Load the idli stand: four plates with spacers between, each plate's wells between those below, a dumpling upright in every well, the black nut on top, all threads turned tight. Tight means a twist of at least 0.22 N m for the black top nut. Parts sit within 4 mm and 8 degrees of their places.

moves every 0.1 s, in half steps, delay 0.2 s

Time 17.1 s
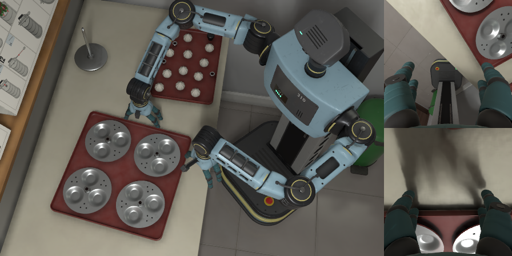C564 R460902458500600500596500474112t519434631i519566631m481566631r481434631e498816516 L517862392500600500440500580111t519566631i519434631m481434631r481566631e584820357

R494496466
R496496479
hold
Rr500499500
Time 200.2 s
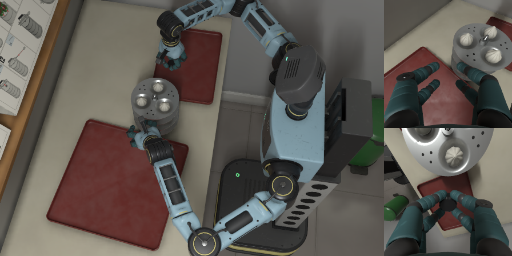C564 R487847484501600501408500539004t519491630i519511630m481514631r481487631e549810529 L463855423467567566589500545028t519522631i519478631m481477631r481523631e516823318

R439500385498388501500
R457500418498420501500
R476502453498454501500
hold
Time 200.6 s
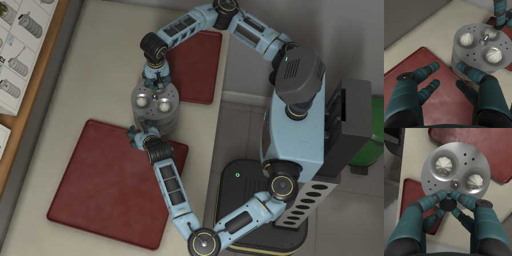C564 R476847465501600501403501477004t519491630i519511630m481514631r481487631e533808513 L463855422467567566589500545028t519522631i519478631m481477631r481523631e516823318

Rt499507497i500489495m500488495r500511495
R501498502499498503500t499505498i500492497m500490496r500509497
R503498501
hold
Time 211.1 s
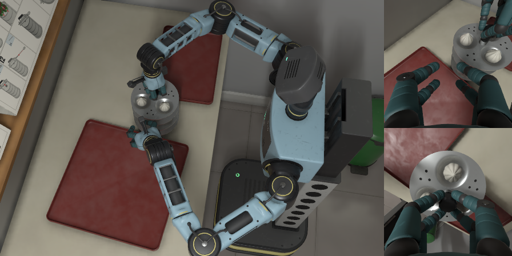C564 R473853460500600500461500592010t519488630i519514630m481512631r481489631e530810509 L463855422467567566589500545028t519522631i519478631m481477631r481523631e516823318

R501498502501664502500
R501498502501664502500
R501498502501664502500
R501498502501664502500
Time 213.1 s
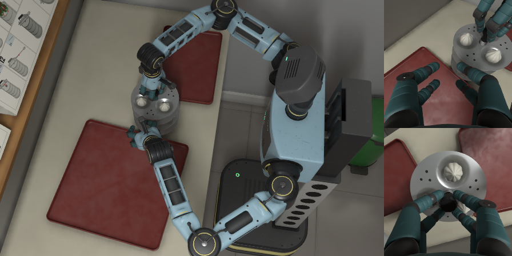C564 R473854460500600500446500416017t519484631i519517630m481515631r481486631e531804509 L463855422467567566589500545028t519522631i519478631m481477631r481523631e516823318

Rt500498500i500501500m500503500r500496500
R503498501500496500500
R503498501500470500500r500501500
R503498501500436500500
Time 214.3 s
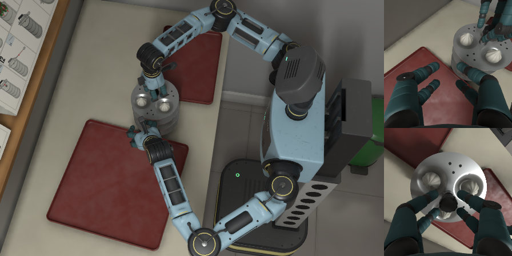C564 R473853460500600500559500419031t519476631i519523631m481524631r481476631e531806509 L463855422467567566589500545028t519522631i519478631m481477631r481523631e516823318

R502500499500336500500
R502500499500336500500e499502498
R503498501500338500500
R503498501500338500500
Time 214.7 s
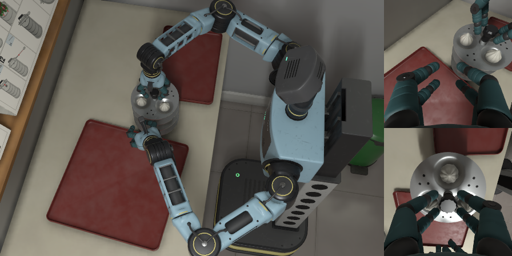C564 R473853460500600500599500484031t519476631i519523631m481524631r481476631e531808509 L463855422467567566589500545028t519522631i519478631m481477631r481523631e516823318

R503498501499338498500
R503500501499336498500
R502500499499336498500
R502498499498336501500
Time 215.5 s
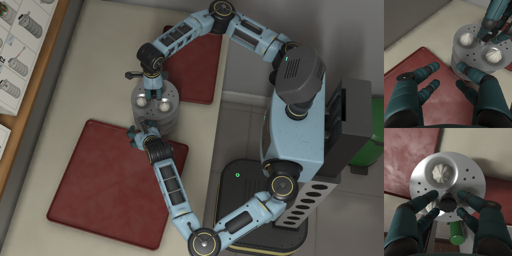C564 R473853460500600500483500599031t519476631i519523631m481524631r481476631e530810509 L463855422467567566589500545028t519522631i519478631m481477631r481523631e516823318

R503500501500336500500
R503498501499338498500
R503498501499338498500
R502498499499340498500t500504500i500496500m500495500r500505500e497500495
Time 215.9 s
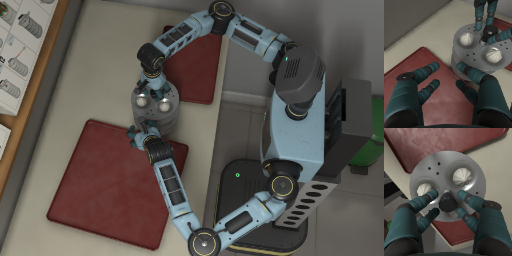C564 R473854460500600500419500558031t519476631i519523631m481524631r481476631e530811509 L463855422467567566589500545028t519522631i519478631m481477631r481523631e516823318

R502500499500354500500
R502500499500378500500t500504500m500495500r500505500
R503500501500418500500t500504500i500496500m500495500r500505500
Rt500504500m500495500r500505500
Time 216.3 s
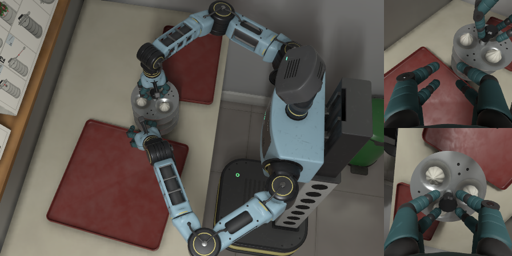C564 R473853460500600500406500467025t519480631i519520631m481520631r481480631e530811509 L463855422467567566589500545028t519522631i519478631m481477631r481523631e516823318

R503498501t500504500i500496501m500495500r500505500
Rt500504500i500496501m500495500r500505500
Rt500504500i500496500m500495500r500505500
Rt500504500i500499500m500499500r500499500
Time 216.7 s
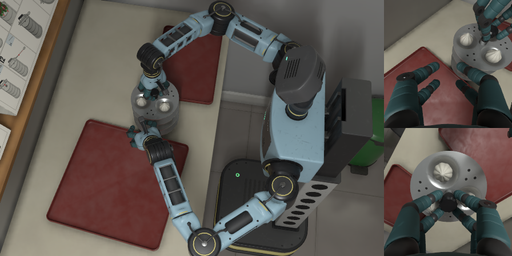C564 R473854460500600500418500443016t519484631i519517631m481515631r481485631e530811509 L463855422467567566589500545028t519522631i519478631m481477631r481523631e516823318

R503500501500516500500t500502499i500494498m500494498r500505498
R502500499500546500500t500505497i500489495m500488495r500511495
R502500499500584500500
R503498501500620500500i500491497
R503498501501644502500t499506498i500491497
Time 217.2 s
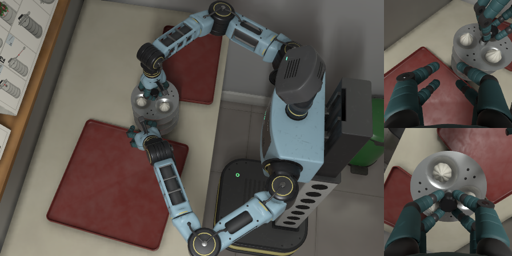C564 R473854460500600500414501449012t519486631i519514631m481513631r481487631e530811509 L463855422467567566589500545028t519522631i519478631m481477631r481523631e516823318

R503498501501658502500t499507498i500490496m500489495r500511496
R502498499501662502500t499508497i500488495m500488494r500512495e503494501
R502498499501664502500i500487495m500487494r500513495
R502498499501664502500t500508497
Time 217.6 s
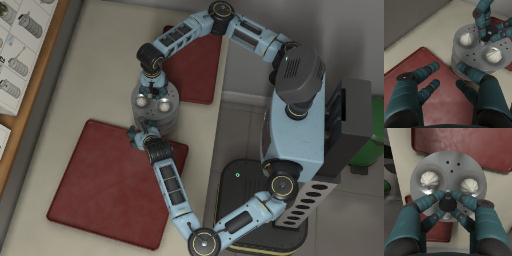C564 R473854460501600500401500517011t519486630i519514630m481512631r481488630e530811509 L463855422467567566589500545028t519522631i519478631m481477631r481523631e516823318

R502498499501664502500i500488495
R502498499501664502500
R501498502500664500500
R501498502500664500500e502488499
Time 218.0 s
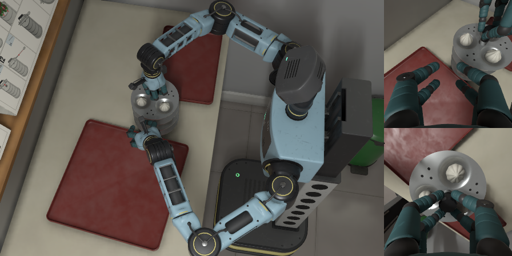C564 R473854460500600500451500587010t519487630i519513630m481512630r481488630e530810509 L463855422467567566589500545028t519522631i519478631m481477631r481523631e516823318

R501498502500664500500
R501498502501664502500
R501498502501664502500
R501498502501664502500
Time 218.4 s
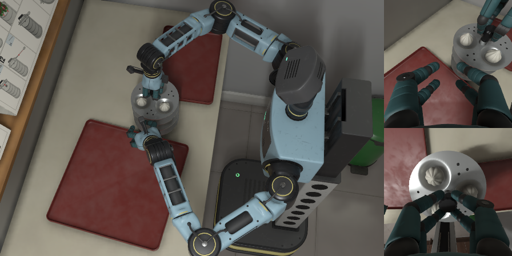C564 R473854460501600500537500593010t519487630i519513630m481512630r481488630e531809509 L463855422467567566589500545028t519522631i519478631m481477631r481523631e516823318

R501498502500664500500
R501498502500664500500
R501498502500664500500
R501498502502664499500
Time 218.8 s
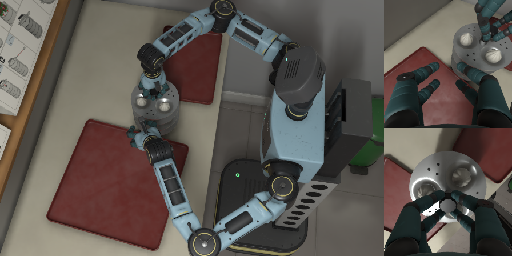C564 R473854460500600500592500540010t519487630i519513630m481512630r481489630e531808510 L463855422467567566589500545028t519522631i519478631m481477631r481523631e516823318

R502498503502664499500
R504498502500664500500
R504498502500664500500
R504498502500664500500e501486497
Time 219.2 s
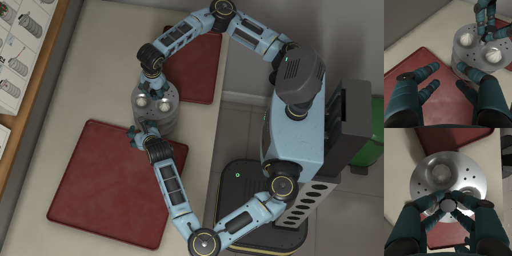C564 R473854460500600500583500444010t519487630i519513630m481512630r481489630e531807509 L463855422467567566589500545028t519522631i519478631m481477631r481523631e516823318

R503498501500664500500
R503498501500654500500t500504499i500494498m500494498r500506498
R503498501500636500500t500499500i500499500m500500501r500499500
R503498501500602500500t500498500i500502500m500502500r500498500
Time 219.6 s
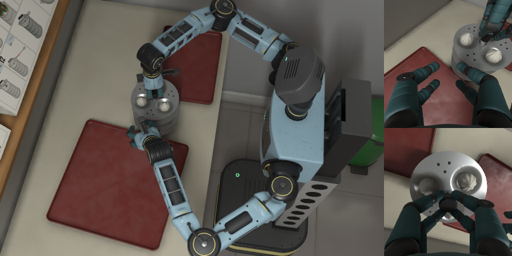C564 R473854460500600500508500400010t519487630i519513630m481512630r481489630e531806509 L463855422467567566589500545028t519522631i519478631m481477631r481523631e516823318

R503498501500562500500t500496500i500504500m500504500r500496500
Rt500492500i500509500m500510499r500490500
Rt499491500i500510500m500511499r500488500
Rt499495500i500507500m500508500r500492500
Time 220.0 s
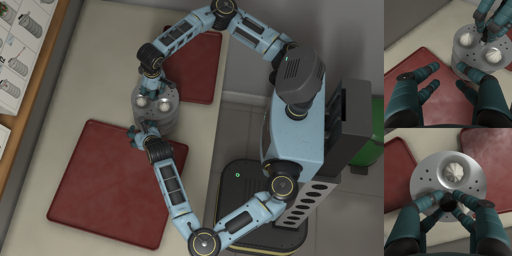C564 R473854460500600500450500413014t519485630i519515631m481514631r481487631e531804509 L463855422467567566589500545028t519522631i519478631m481477631r481523631e516823318

Ri500502500m500503500r500497500
R503500501500496500500
R503500501500470500500
R502500499500436500500
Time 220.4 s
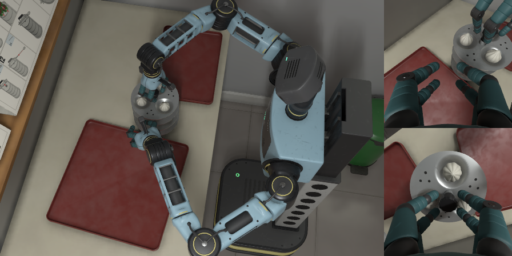C564 R473854460500600500444500417032t518477630i519524631m481524631r481476631e531804509 L463855422467567566589500545028t519522631i519478631m481477631r481523631e516823318

R502498499500394500500
R502498499500366500500
R504500500500348500500
R504500500500340500500
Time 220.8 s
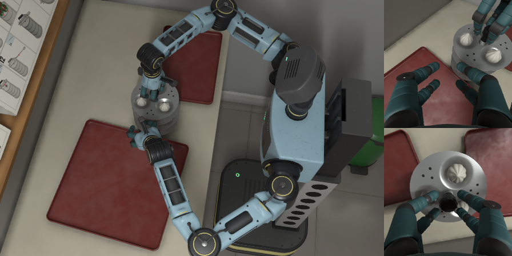C564 R473854460500600500461500408031t518477630i519524631m481524631r481476631e531805509 L463855422467567566589500545028t519522631i519478631m481477631r481523631e516823318

R503500501500338500500
R503498501500336500500
R502498499500336500500
R502498499500336500500
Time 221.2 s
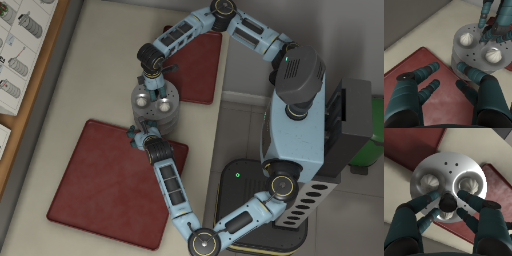C564 R473854460500600500540500408031t518477630i519524631m481524631r481476631e531807509 L463855422467567566589500545028t519522631i519478631m481477631r481523631e516823318

R502498499500336500500
R503500501500338500500e499500498
R503500501500338500500
R503500501500336500500
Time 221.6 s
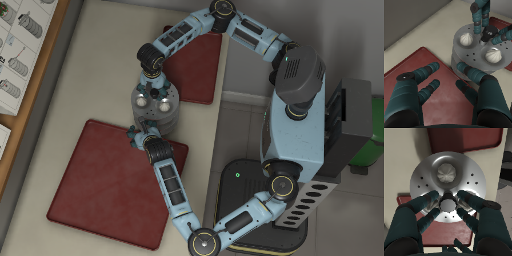C564 R473854460500600500599500484031t518477630i519524631m481524631r481476631e531808509 L463855422467567566589500545028t519522631i519478631m481477631r481523631e516823318

R503498501500336500500
R503498501500336500500
R503500501499336498500
R503498501499336498500
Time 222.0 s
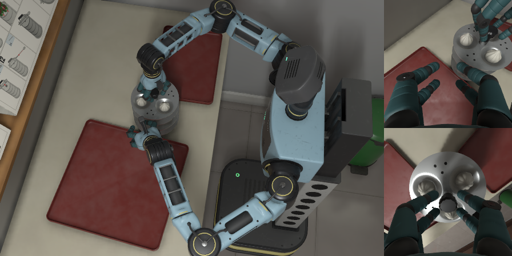C564 R473854460500600500574500567031t518477630i519524631m481524631r481476631e531808509 L463855422467567566589500545028t519522631i519478631m481477631r481523631e516823318

R502498499500336500500
R502498499498338501500
R503500501498338501500
R503500501499338498500
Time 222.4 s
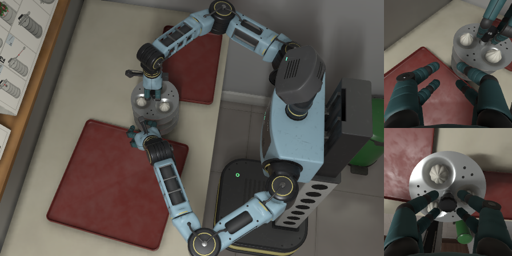C564 R473854460501600500505500600031t518477630i519524631m481524631r481476631e530810509 L463855422467567566589500545028t519522631i519478631m481477631r481523631e516823318

R503500501500336500500
R503498501500336500500
R503498501500336500500
R503498501500340500500t500504500i500495500m500496500r500504500
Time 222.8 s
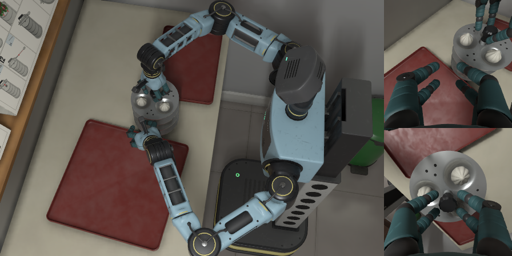C564 R473854460500600500426500567031t518477630i519524631m481524631r481476631e530811509 L463855422467567566589500545028t519522631i519478631m481477631r481523631e516823318

R502500499499354498500e497498495
R502500499499378498500m500496500r500504500
R500500500500418500500t500503500i500495500m500496500r500504500
R501498502500456500500t500503500m500496500r500504500
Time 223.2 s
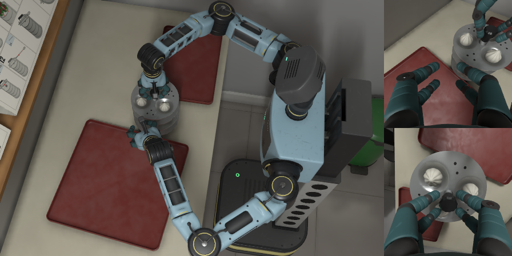C564 R473854460500600500403500475025t518480630i519521631m481521631r481479631e530812509 L463855422467567566589500545028t519522631i519478631m481477631r481523631e516823318

Rt500503500i500496500m500496500r500504500
R503498501t500503500i500495500m500496500r500504500
Rt500503500m500496500r500504500
Rt500499501i500501500m500496501r500504501
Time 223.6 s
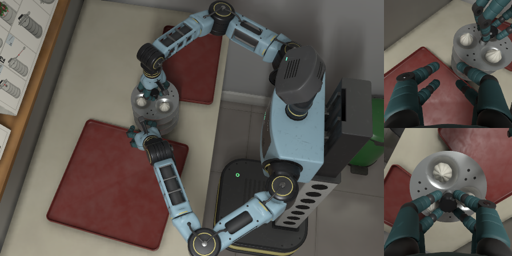C564 R473854460500600500418500443017t518483630i519516631m481517631r481483631e530811509 L463855422467567566589500545028t519522631i519478631m481477631r481523631e516823318

R503500501500516500500t500499500i500498499m500500501r500501500 L510492501510490494500t500494500i500506500m500506500r500494500
R503500501500546500500t500504499i500492497m500495498r500506498 L520480502531476479500
R503500501500586500500t500508497i500487495m500489495r500511495 L535474504556462461500t500498499i500502499m500503499r500497499
R503498501501622502500 L545480505578454443500t500495498i500508497m500508497r500492497
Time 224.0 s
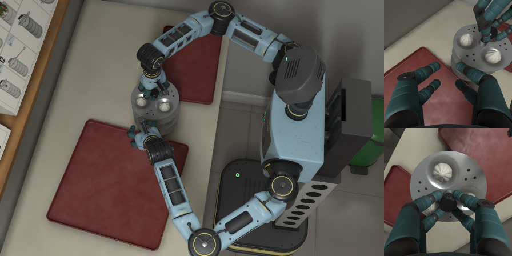C564 R473854460500600500416501446016t518483631i519515631m481515632r481486631e530811509 L463855422466566567588497547023t519519631i519480631m481479631r481520631e516823317

R503498501501644502500i500488496r500510496 L556496508590452429500t500499500i500501500m500502500r500499500
R503498501501656502500t500506498i500487495m500489495r500511495 L561516508597456418500
R503498501500650500500t500507497i500486494m500488495r500513494 L559530509595466417500r500502501
R503498501500634500500i500485493m500487494 L554540507583478421500
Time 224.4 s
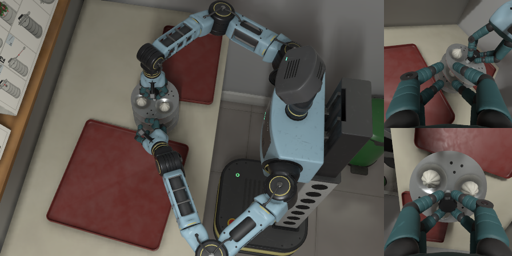C564 R473854460500600500400500506010t519486630i519512630m481512630r481488630e530811509 L470852424464546582567452556014t519516631i519485630m481485630r481515630e522828311

R503498501500618500500 L549544508572486430500e521522488
R503498501501612502500m500488495r500514494 L542548512566490434500e494488501
R502498499501624502500r500513494 L537552519562494437500
R502498499501640502500e502488499 L529550529555498441500
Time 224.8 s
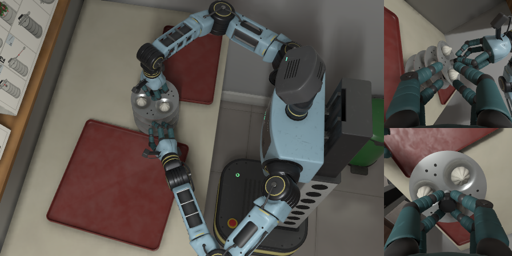C564 R473854460501600500430501572009t519487630i519512630m481512630r481488630e530811509 L478857425467520592531410530017t519517631i519483631m481484631r481517631e529837306

R502498499500654500500 L517536543541502459500
R502498499500662500500 L503520555523502477500
R502498499500664500500 L490508560
R502498499500664500500 L487502555502500496500
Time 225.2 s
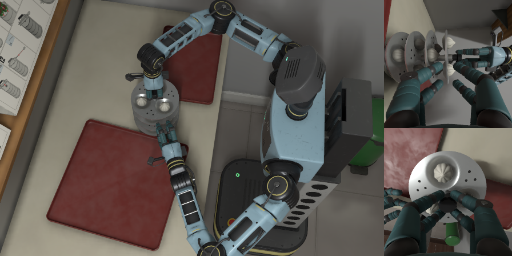C564 R473854460500600500498500600009t519487629i519512630m481512630r481488630e530810509 L482864430469502595502400502017t519517631i519483631m481484631r481517631e525837310

R502498499501664502500 L491500538
R502498499500664500500
R502498499502664499500
R501498502500664500500
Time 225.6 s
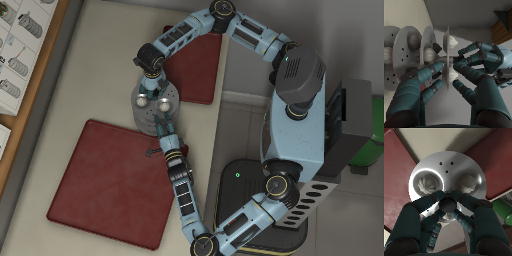C564 R473854460500600500577500564009t519487629i519512630m481512630r481488630e531809510 L480865439469500595500400500017t519517631i519483631m481484631r481517631e521841317

R501498502502664499500 L502498499
R501498502500664500500
R501498502500664500500e501486497
R501498502500664500500 L503498501
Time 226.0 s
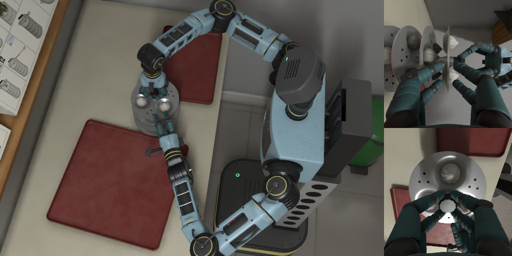C564 R473854460500600500600500491009t519487629i519512630m481512630r481488630e531808510 L480865439469500595500400500017t519517631i519483631m481484631r481517631e521842318

R503498501502664499500
R503498501502664499500
R503498501502664499500
R503498501501658502500t500504499i500490496m500492497r500508497
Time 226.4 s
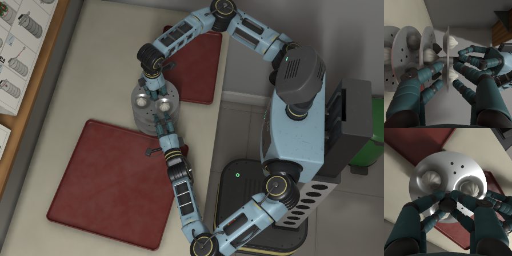C564 R473854460500600500546500411009t519487629i519512630m481512630r481488630e531806509 L480865439469500595500400500017t519517631i519483631m481484631r481517631e521842317

R503498501501642502500t500501499i500498499m500498499r500502499
R503498501500614500500t500498500i500502500m500502500r500499500
R503498501500574500500t500497500i500503500m500504500r500497500
R503498501t500493500i500508500m500508500r500492500
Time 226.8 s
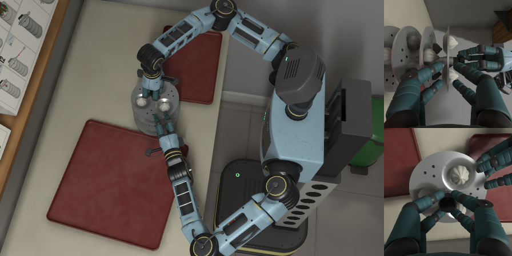C564 R473854460500600500465500406010t519486630i519513630m481512630r481487630e531805509 L480865439469500595500400500017t519517631i519483631m481484631r481517631e521842317

Rt500490501i500510500m500510500r500489500
Rt500493501i500511500r500489500
Rt500497501i500505501m500504501r500495501
hold
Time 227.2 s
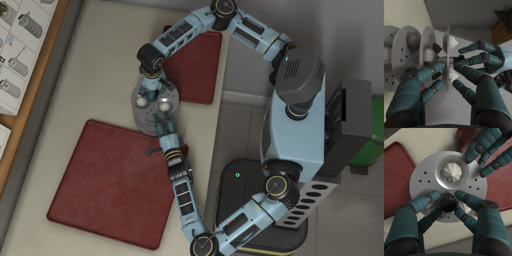C564 R473854460500600500444500417024t519479630i519519631m481519630r481481630e531805509 L480865439469500595500400500017t519517631i519483631m481484631r481517631e521842317

Ri500499500r500501500
Ri500499500r500501500
hold
L502500503
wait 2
L503498501
hold
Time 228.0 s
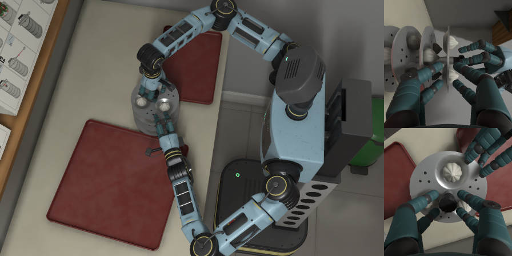C564 R473854460500600500444500417031t519476631i519524631m481523631r481476631e531805509 L480865439469500595500400500017t519517631i519483631m481484631r481517631e521842318

hold
R503496501500478500500
R503490501500448500500
R503490501500406500500
R503492501500374500500
R502496499500352500500
